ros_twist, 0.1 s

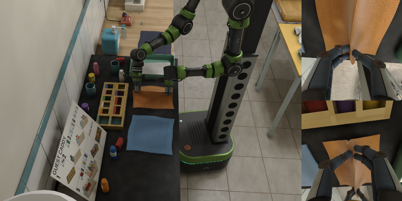R 541 121 59, 0 0 -100, -19 -98 0, 1, tips 0 -6 141, 12 13 145, -12 11 145. L 355 156 59, 0 0 -100, -19 -98 0, 2, tips 0 8 142, 12 -11 145, -12 -10 145. Base. Camera 660 1424 1416, -10 -66 -74, -99 13 2

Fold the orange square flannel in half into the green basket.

right_twist: {linear: {x: 0.002, y: -0.005, z: 0.095}, angular: {x: 0.00, y: 0.00, z: 0.00}}
right_gripper: {position: 0.000}
right_thumb: {thumb_x: 0.000, thumb_y: 0.000, thumb_z: 0.000}
right_index: {index_x: 0.000, index_y: 0.000, index_z: 0.000}
right_middle: {middle_x: 0.000, middle_y: 0.000, middle_z: 0.000}
left_twist: {linear: {x: -0.003, y: -0.003, z: 0.093}, angular: {x: 0.00, y: 0.00, z: 0.00}}
left_gripper: {position: 0.000}
left_thumb: {thumb_x: 0.000, thumb_y: 0.000, thumb_z: 0.000}
left_index: {index_x: 0.000, index_y: 0.000, index_z: 0.000}
left_middle: {middle_x: 0.000, middle_y: 0.000, middle_z: 0.000}
cmd_vel: {linear: {x: 0.000, y: 0.000}, angular: {z: 0.00}}
